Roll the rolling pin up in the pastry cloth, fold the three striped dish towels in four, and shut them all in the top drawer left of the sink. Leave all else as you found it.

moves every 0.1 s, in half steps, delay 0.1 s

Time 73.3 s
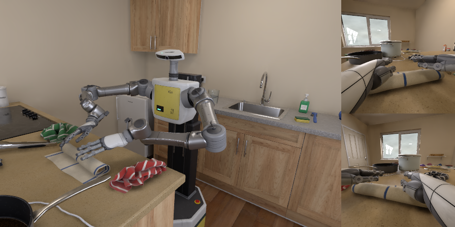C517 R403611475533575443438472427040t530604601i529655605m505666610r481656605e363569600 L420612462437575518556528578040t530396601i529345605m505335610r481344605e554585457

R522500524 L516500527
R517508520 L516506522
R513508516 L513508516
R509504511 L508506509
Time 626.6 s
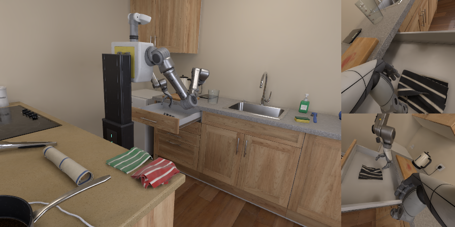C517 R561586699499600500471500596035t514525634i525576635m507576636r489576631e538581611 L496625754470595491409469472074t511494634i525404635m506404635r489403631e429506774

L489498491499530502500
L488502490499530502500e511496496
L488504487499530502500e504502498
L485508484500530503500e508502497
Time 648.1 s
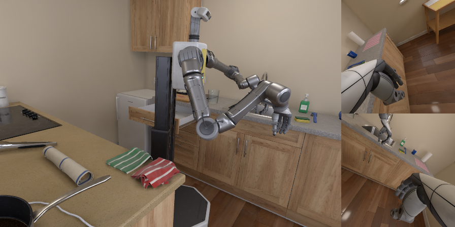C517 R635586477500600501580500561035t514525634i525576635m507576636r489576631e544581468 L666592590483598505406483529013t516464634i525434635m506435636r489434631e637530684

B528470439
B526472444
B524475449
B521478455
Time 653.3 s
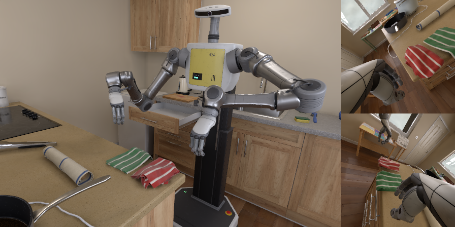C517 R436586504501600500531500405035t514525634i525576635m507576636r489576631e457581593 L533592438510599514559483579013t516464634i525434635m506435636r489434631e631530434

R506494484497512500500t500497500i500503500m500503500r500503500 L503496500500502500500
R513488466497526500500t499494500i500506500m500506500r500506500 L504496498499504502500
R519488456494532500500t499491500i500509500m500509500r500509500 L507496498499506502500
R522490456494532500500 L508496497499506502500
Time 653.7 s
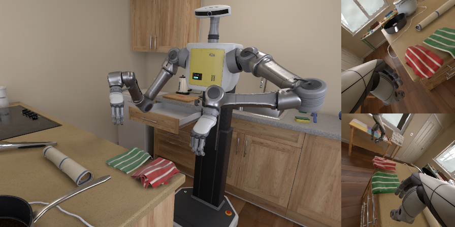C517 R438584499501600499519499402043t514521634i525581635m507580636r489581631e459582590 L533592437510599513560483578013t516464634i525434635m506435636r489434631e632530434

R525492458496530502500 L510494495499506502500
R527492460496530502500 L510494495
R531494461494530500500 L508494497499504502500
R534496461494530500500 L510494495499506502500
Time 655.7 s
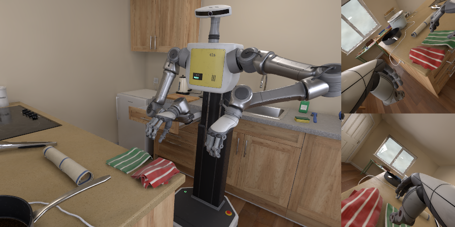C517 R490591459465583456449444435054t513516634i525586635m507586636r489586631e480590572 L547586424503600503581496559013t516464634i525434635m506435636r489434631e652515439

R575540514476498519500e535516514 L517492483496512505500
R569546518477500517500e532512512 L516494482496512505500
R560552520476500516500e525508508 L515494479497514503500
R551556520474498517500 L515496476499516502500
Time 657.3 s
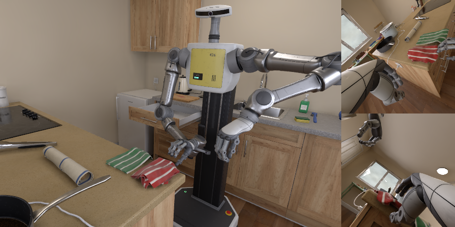C517 R511617460446547431471412463054t513516634i525586635m507586636r489586631e493594571 L554585413500600500593500538013t516464634i525434635m506435636r489434631e658504441

hold
hold
hold
R487498512495490496500
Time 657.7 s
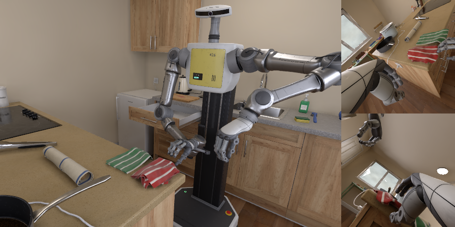C517 R511617461446547431471412463054t513516634i525586635m507586636r489586631e493594571 L553585413500600500593500538013t516464634i525434635m506435636r489434631e658504441

R472498520494482492500
R466500524492478491500
R467500519492478491500
R471498512495484493500
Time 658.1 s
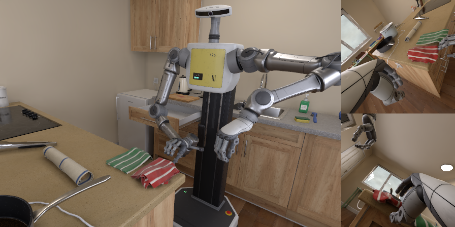C517 R506617464457547422471412463054t513516634i525586635m507586636r489586631e484592576 L553585413500600500593500538013t516464634i525434635m506435636r489434631e658504441

R475498505497492497500
R474498496498496499500e472488492
R471498488
R470498482
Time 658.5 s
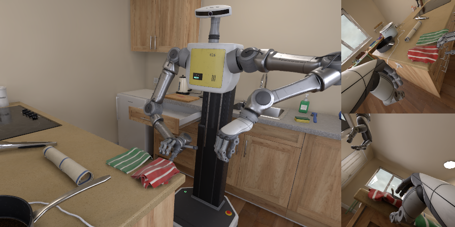C517 R501617464464546419471412463054t513516634i525586635m507586636r489586631e475590578 L553585413500600500593500538013t516464634i525434635m506435636r489434631e658504441

R476498482
R480496480
R483494480
R489494488
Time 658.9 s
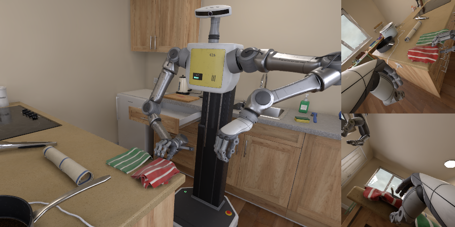C517 R496617459464546419471412463054t513516634i525586635m507586636r489586631e472588575 L553585413500600500593500538013t516464634i525434635m506435636r489434631e658504441

hold
R500498503
hold
Rt501504500i500498500m500498500r500498500
R500502503t501508500i500495500m500494500r500495500
R500504503t502510500i500492500m500491500r500492500
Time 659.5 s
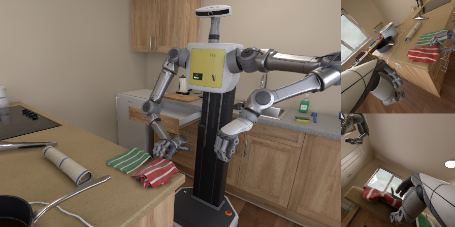C517 R495617458463546419471412463053t513517634i525585635m507585636r489586631e472587574 L553585413500600500593500538013t516464634i525434635m506435636r489434631e658504441

R500504503t502511500i500490500m500490500r500490500
R500500503t502511500i500489500m500490500r500489500
Rt502510500i500489500m500489500r500489500
Rt501503500i500495500m500494500r500495500
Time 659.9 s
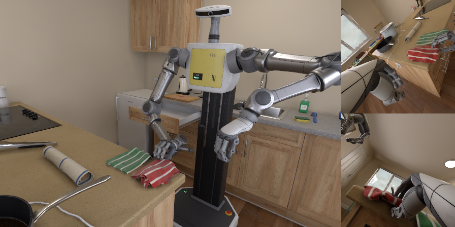C517 R495618458463546419471412463027t515530634i525574635m507573636r489574631e472588574 L553585413500600500593500538013t516464634i525434635m506435636r489434631e658504441

Rt500503500i500495500m500495500r500495500
Rt500502499i500498499m500498499r500495500
Rt501507498i499496499m500497499r500494500
Rt501511496i499494498m500496498r500495500
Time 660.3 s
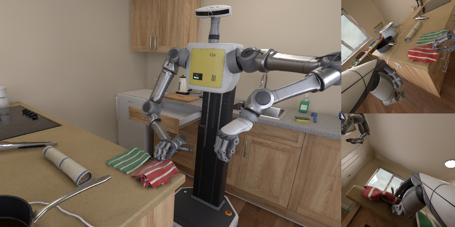C517 R495618458463546419471412463014t516536634i525566635m507566636r489566632e472588574 L553585413500600500593500538013t516464634i525434635m506435636r489434631e658504441

Rt501509498
Rt500505498
Rt499502500i500499500m499500500
Rt499498501i500501501m500501501r500499500
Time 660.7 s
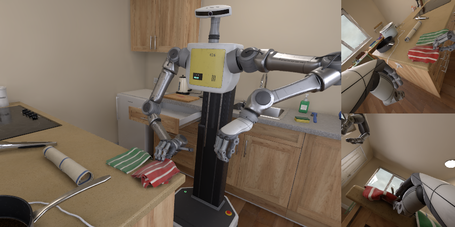C517 R495617458463546419471412463003t518543632i524562634m506563634r489561632e472588574 L553585413500600500593500538013t516464634i525434635m506435636r489434631e658504441

Rt499497501i500502501
Rr500499500
Ri501500500m500499500r500499500
Rt500501500i500499500
hold
Rt500502500
Rt500502500i500499500m500499500
Rr500499500
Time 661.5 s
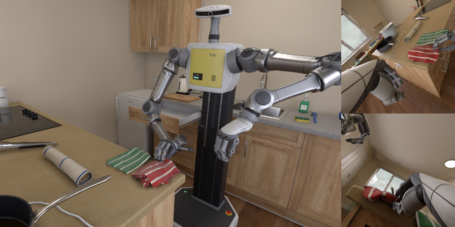C517 R495617458463546419471412463005t517541633i524562635m506562635r489559632e472588574 L553585413500600500593500538013t516464634i525434635m506435636r489434631e658504441

hold
Ri500499500m500499500
Rr500499500
Rm500499500
Rt500502500i500499500r500499500
Rm500499500
Rr500499500
Rt500503499i500498499m500498499
Rt500503499r500498500
Rt500503499
Rt500503499i500499500
Rt500504499i500498500 Lt500501500m500499500r500499500
R500498503 L495502509496498507500t499504500i500496500m500496500r500496500
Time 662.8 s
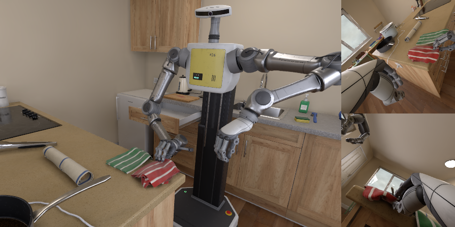C517 R495618458463546419471412463003t517542634i525560635m507560635r489556632e472588574 L553585413500600500593500538013t516464634i525434635m506435636r489434631e658504441

R502496507499498502500t500505499m500498500 L487510515491494519500t499508500i500493500m500492500r500493500
R505494510499496502500t500505499 L485516521489492525500t498510500i500490500m500490500r500490500
R506494511500496500500 L482518524488490526500t498511500i500489500m500490500r500489500
R505496510500496500500t500503499r500499500 L481522526488492526500t498511500i500489500m500490500r500489500
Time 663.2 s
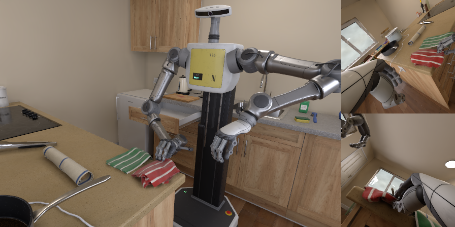C517 R496617459465546418472412462002t517542634i525560635m507560635r489556632e472587575 L550587415488599494590514541031t515473634i525426635m506425636r489425632e661512444

R504498511498496499500 L481524526489494528500t498509500i500491500m500491500r500491500
R502496510498496499500 L482524530488498529500i500494500
R503496508500496500500t500504499 L487526534489500531500
R503496508t500504499 L490530539489502531500
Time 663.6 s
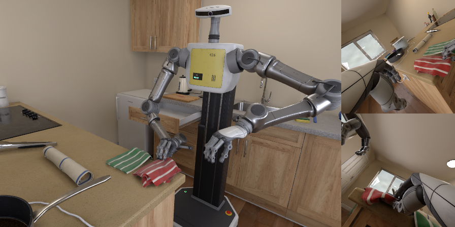C517 R497616460467546417473412462002t517542634i525560635m507560635r489555632e470587576 L545592421468594486584535542052t513483634i525415635m506415636r489414632e666532453

R503496508500498500500t500504499 L493532542491502529500
R503496508500496500500 L495532546491502529500
R502496507m500498499 L494532547489502531500
R502498507500496500500 L494534547489502531500
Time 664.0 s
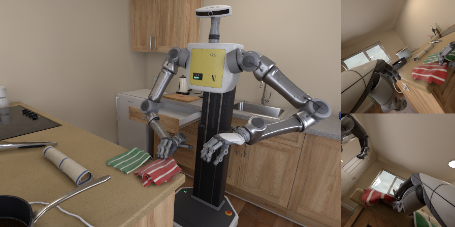C517 R498616461469546417474412461002t517542634i525560635m507560635r489555632e469587577 L543598429449584481575554538053t513484634i525414635m506415636r489414631e669556473

R502498507 L494534547491500529500
R502498507498498499500t500504499 L493534544494496529500
R503498508498498499500t500504499 L490534545496490529500
R503498508499498502500t500504499 L489534546498488527500
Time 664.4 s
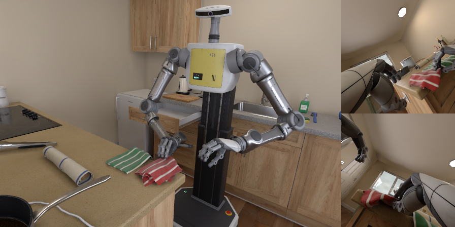C517 R498616462471546416474412461002t517542634i525560635m507560635r489555632e468586578 L541605438432570476561571535053t513484634i525414635m506415636r489414631e663578501

R502498507499498502500t500504499 L489532546498488527500
R502498507500496500500t500504499 L489532546498488530500
R503498505t500504499 L489534546498488530500
R503498505500498500500 L488534545498488527500
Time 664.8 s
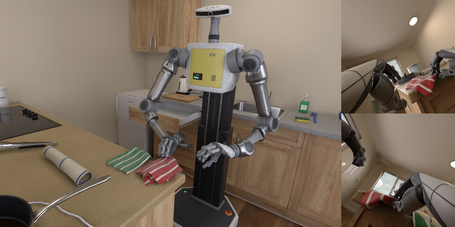C517 R499616463473546415476412460002t517542634i525560635m507560635r489555632e467586579 L539611447422554469541583539053t513484634i525414635m506415636r489414631e648591530

R503498505500498500500i500497499 L489534546499490526500e418512580
R503498505 L491524535499492520500e440506551
L496512517e473502522
hold
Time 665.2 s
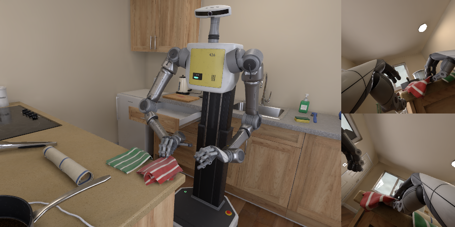C517 R499616464473546415476412460002t517542634i525560635m507560635r489555632e467586579 L536616455416540462524589540053t513484634i525414635m506415636r489414631e632593548

hold
L502498501
hold
R499494502501500498500 L502494501503500500500
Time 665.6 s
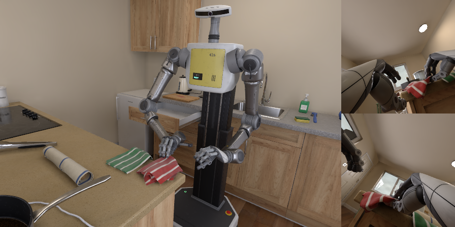C517 R500616464473546415476412460002t517542634i525560635m507560635r489555632e467586579 L537617455416540463524588540053t513484634i525414635m506415636r489414631e631593548

R498478499507502495500 L508474491507500495500
R497462497512502492500e488494508 L514456483512502492500
R498454496515502492500e486494507 L517446480515502489500
R497452492515504492500e492496503 L516444482515500489500
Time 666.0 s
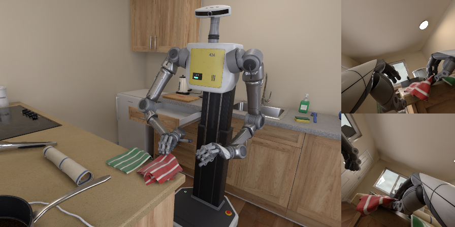C517 R499611464475552419472416454002t517542634i525560635m507560635r489555632e465585581 L538611452418546466529584545053t513484634i525414635m506415636r489414631e636593546

R495454490516504490500e497498500 L510444482515500489500
R492454491518504489500e497496497 L507446480515500489500
R489454491518504489500e497496492 L506446478516502487500
R488454487518504489500e495494485 L504444477517502486500
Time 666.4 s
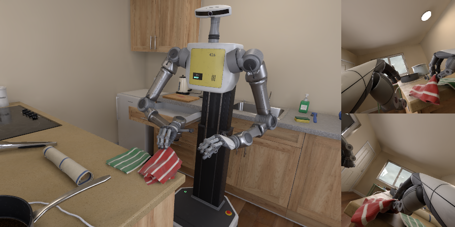C517 R497602462477565427464425445002t517542634i525560635m507560635r489555632e464584581 L540600448422557473536575555053t513484634i525414635m506415636r489414631e649590536

R487454484519502487500e493492478 L501444477519502484500
R486454483519502487500t500506498i499497499m500497499e491490471 L497444476519502484500
R483454483519504487500t501507498e490486465 L494444476517502486500
R483454483519504487500t501508497i499496499e490482460 L491444477517502486500
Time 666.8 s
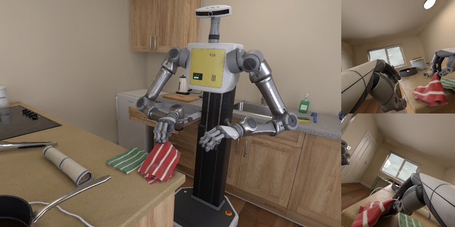C517 R495593458483576438456437435001t517542634i525559635m507560635r489555632e462583577 L540589443429569483545562564053t513484634i525414635m506415636r489414631e662582512

R483452483520504486500t501509497m499496499 L487444481519502484500
R480452483520504486500t501510496i499495498r500499500 L485444484520502483500
R479452482520504486500t501511496i499495498 L482444484519502484500
R477452480520504486500t501511496i499495498m500496498 L480444483519504484500
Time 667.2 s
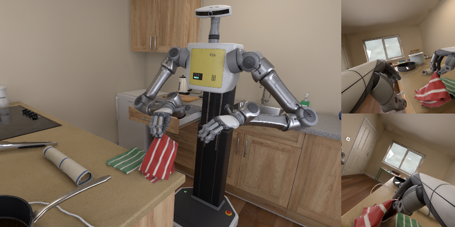C517 R491584454490586450448453429001t517542634i525559635m506559636r489554632e460579568 L538578438437578494552547571053t513484634i525414635m506415636r489414631e666569486

R474452481520504486500t501511496e483464443 L478446483520504483500
R475452483522504484500t501511496e482460445 L476446485520502483500
R478452489522504484500t501511496 L476446485520502483500
R481450494520504486500t501511497 L475446486520502486500
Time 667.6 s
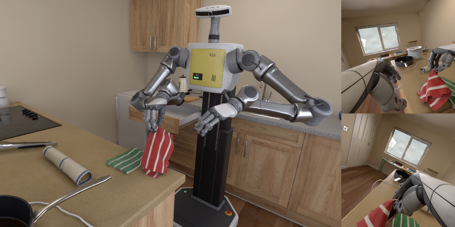C517 R486575450500593464442471424001t517542634i525559635m506559635r489554632e457572557 L533568435447584508558529576053t513484634i525414635m506415636r489414631e662553463

R482448500519502487500t501511497 L475446489520502486500
R480446504517500486500t501511497 L474446491519502487500
R475446510517500483500t501511496 L470446492518500489500
R473448513516500485500t501511496 L466448494519500490500
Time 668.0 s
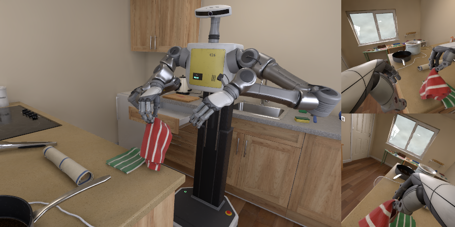C517 R482564450510597477439488422000t517542634i525559635m506559635r489554632e455565549 L528557432456587521561512578053t513484634i525414635m506415636r489414631e654538447

R470452516516500485500t501511496e480464480 L462452499520500489500
R469458521516500485500t501511496 L463458503519500487500
R469466526512500486500t501510497 L461462509515500492500
R470474532509500489500t501509497i499496499m500497499e467474511 L459466514514500496500
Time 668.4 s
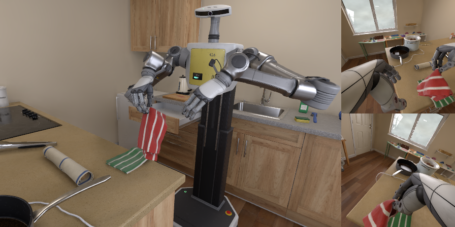C517 R477555454522597489439505421000t517542634i525559635m506559635r489554632e451559545 L520548432463587534561495579053t513484634i525414635m506415636r489414631e643528437

R469478539508500491500t501508497e449464525 L455472522513500498500
R468482541508500491500t501507498i500497499m500498499e450464531 L456478523511500496500
R478490529t501508498m500497499e472478520 L473486516
R492496512t501509497i500496499 L491494508
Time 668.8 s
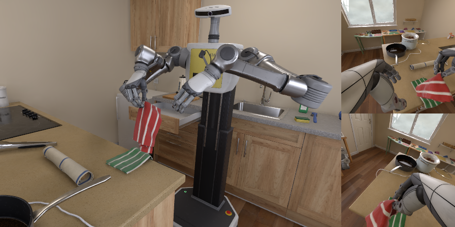C517 R470551461529596494439513422001t517542634i525558635m507559635r489554632e442553550 L511543436465584542561486578053t513484634i525414635m506415636r489414631e631526433

Rt501508497i499497499 L502498501
R504498501502500501500t500505498i499498499m500498499
hold
hold
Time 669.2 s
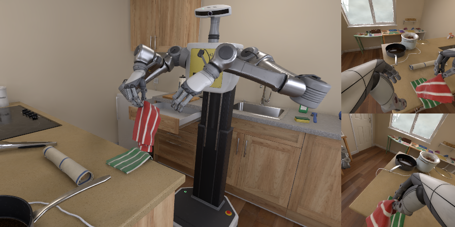C517 R470551462528596495439514422001t517541634i524559635m507559635r489554632e441552551 L511543436465584542561486578053t513484634i525414635m506415636r489414631e630526432

hold
hold
hold
hold
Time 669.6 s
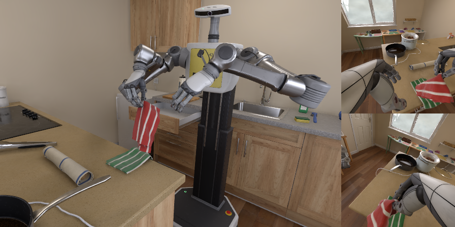C517 R470551462528596495439514422001t517541634i524559635m507559635r489554632e441552551 L511543436465584542561486578053t513484634i525414635m506415636r489414631e630526432

hold
R499498504
hold
hold
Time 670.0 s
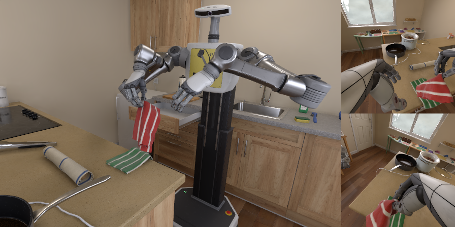C517 R470551462528596495439514422001t517541634i524559635m507559635r489554632e441552551 L511543436465584542561486578053t513484634i525414635m506415636r489414631e630526432

hold
hold
hold
hold
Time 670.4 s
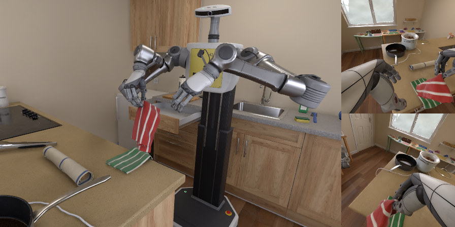C517 R470551462528596495439514422001t517541634i524559635m507559635r489554632e441552551 L511543436465584542561486578053t513484634i525414635m506415636r489414631e630526432

hold
hold
hold
hold
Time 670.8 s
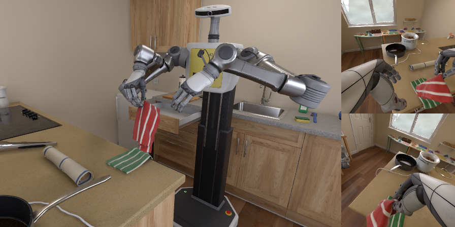C517 R470551462528596495439514422001t517541634i524559635m507559635r489554632e441552551 L511543436465584542561486578053t513484634i525414635m506415636r489414631e630526432

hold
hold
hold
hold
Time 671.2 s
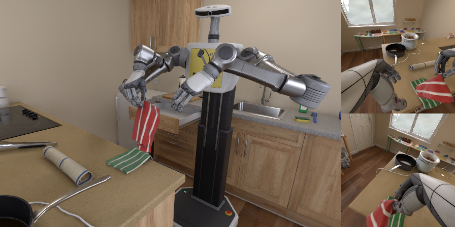C517 R470551462528596495439514422001t517541634i524559635m507559635r489554632e441552551 L511543436465584542561486578053t513484634i525414635m506415636r489414631e630526432

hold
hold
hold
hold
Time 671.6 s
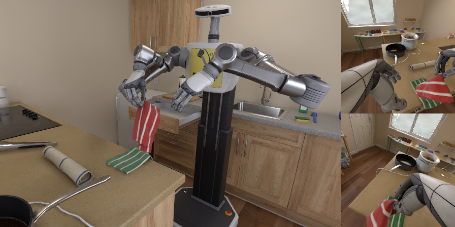C517 R470551462528596495439514422001t517541634i524559635m507559635r489554632e441552551 L511543436465584542561486578053t513484634i525414635m506415636r489414631e630526432

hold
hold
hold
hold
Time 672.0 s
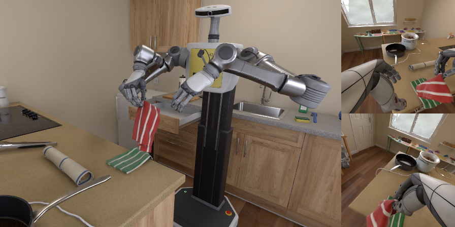C517 R470551462528596495439514422001t517541634i524559635m507559635r489554632e441552551 L511543436465584542561486578053t513484634i525414635m506415636r489414631e630526432

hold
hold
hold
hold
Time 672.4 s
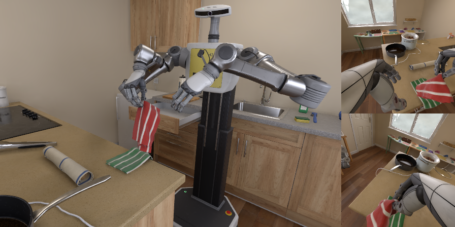C517 R470551462528596495439514422001t517541634i524559635m507559635r489554632e441552551 L511543436465584542561486578053t513484634i525414635m506415636r489414631e630526432

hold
R497498503500512500500e490488499 L502498504500496503500
R493498502500522500500e480476501 L500498506500490506500
R492496503498524499500t501506499e479470503 L501500508502488507500
R492496503498524499500e479470503 L499500510502490507500
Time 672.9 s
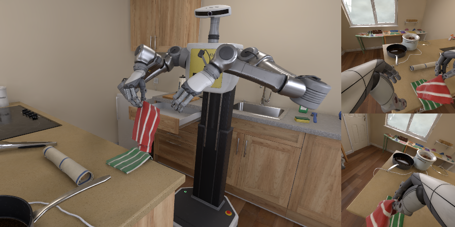C517 R469551462528596493433514427001t517541634i524559635m507559635r489554632e439549551 L511543436462583541558487580053t513484634i525414635m506415636r489414631e630527433

R492498503500526500500e480468499 L496500510502490507500e499512504
R490498502500526500500e483466496 L495502512502488507500
R490498502500524500500e484466497 L495502512502488507500
R492498503500524500500e485466495 L494504513502488507500
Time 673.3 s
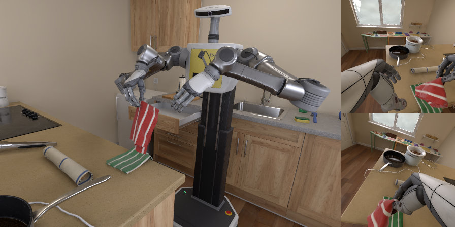C517 R467551462526596487421514441001t517542635i525559635m507559635r489554632e435543551 L510543438455580539552489585053t513484634i525414635m506415636r489414631e631530434

R493498505500524500500e487466494 L494504513502490507500
R492498503500526500500e488468492 L493504515502490507500
R492498503500526500500e489466491 L494502516501488508500
R493498505500524500500e489464491 L493502518498484511500
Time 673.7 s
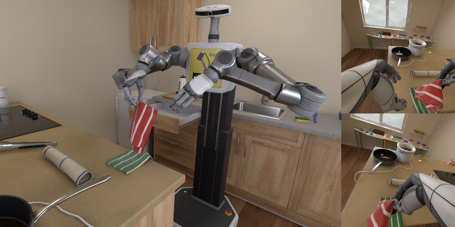C517 R465551461523596482411514457001t517542635i525559635m507559635r489554632e432536550 L509544440448577536546490588053t513484634i525414635m506415636r489414631e630536436

R493496505500524500500e491462489 L490506521495484515500
R493496505500524500500e494466489 L485506524493484518500
R495498503500522500500e495464488 L483508525493482518500
R495498503500522500500e495462488 L481510528493482518500
